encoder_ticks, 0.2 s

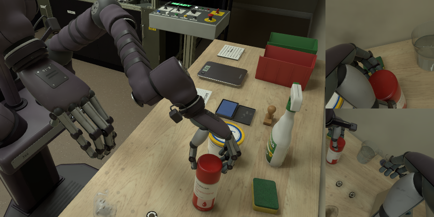R joints -16 3 2 98 -35 51 27, 584 -231 349, 0 0 -100, 100 0 0, 114, tips 15 -24 137, 21 109 141, 4 109 141, -13 110 136, -28 111 118. L joints -13 53 20 71 -72 47 87, 795 -38 164, 9 -25 -96, -94 -34 0, 58, tips 17 -5 140, 21 -78 141, 3 -79 141, -13 -71 136, -27 -73 121. Torso joints 540. Camera 889 -483 692, -36 70 -62, 89 46 0
1868,2080,2070,3167,1652,2632,2350,114,15,-24,137,21,109,141,4,109,141,-13,110,136,-28,111,118,1895,2647,2276,2852,1226,2588,3039,58,17,-5,140,21,-78,141,3,-79,141,-13,-71,136,-27,-73,121,540

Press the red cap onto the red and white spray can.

1867,2079,2071,3167,1651,2633,2350,114,15,-24,137,21,109,141,4,109,141,-13,110,136,-28,111,118,1892,2645,2280,2844,1235,2599,3028,43,16,-25,138,20,-64,138,4,-69,139,-12,-69,136,-27,-73,121,540
